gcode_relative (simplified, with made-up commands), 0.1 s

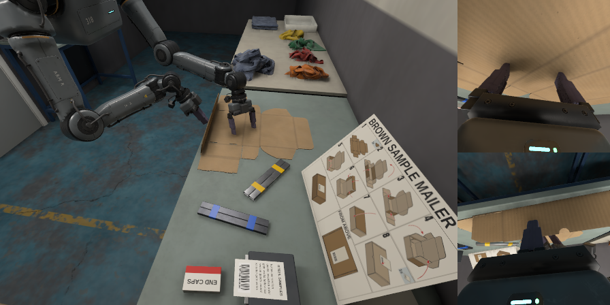R 447 -57 846, 57 1 -82, -1 100 0, 0. L 617 -29 799, 23 -32 -92, 82 57 0, 94. Base. Camera 654 -819 1394, -10 72 -69, 99 13 0

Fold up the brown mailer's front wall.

T1 G91 G1 X9.9 Y0.0 Z-4.9 A0.0 B0.0 C0.0 S0.6
T2 G91 G1 X0.0 Y0.0 Z0.0 A0.0 B0.0 C0.0 S94.0
